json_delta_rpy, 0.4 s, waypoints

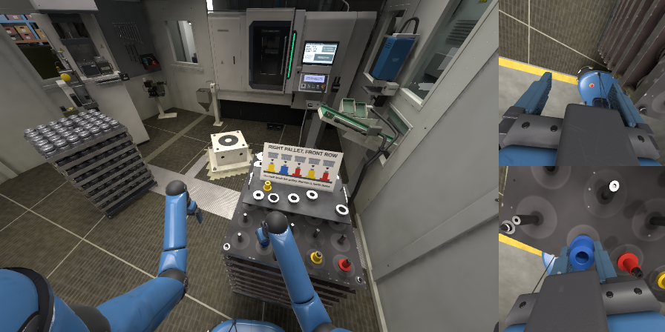R 447 -40 186, 21 10 -97, 43 -90 0, 38. L 519 323 178, 0 0 -100, 0 -100 0, 94. Base. Camera 114 6 911, 74 5 -67, 7 -100 0

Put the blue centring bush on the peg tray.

{"right": {"position": {"x": -0.9, "y": 0.0, "z": -43.7}, "rotation": {"roll": 0.0, "pitch": 0.1, "yaw": 0.0}, "grip": 0.26}, "left": {"position": {"x": 0.0, "y": 0.0, "z": 0.1}}}
